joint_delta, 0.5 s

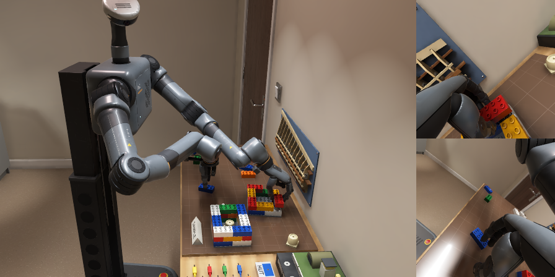R joints 26 59 -54 130 71 -56 -31, 377 -61 103, 0 0 -100, -6 100 0, 42, tips 17 18 123, 26 76 125, 6 76 125, -13 40 67. L joints 54 -2 -59 50 11 -62 69, 666 -104 78, 1 0 -100, -100 -2 -1, 28, tips 16 -23 123, 25 -67 125, 6 -68 125, -13 -42 58. Torso joints 786. Base. Camera 477 -1283 825, -7 91 -40, 100 8 2

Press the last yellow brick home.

R500500500500500500499499t500500500i500500500m500500500r500500499 L505511449489522529531485t501492499i500505499m500502499r500500500 B500500500
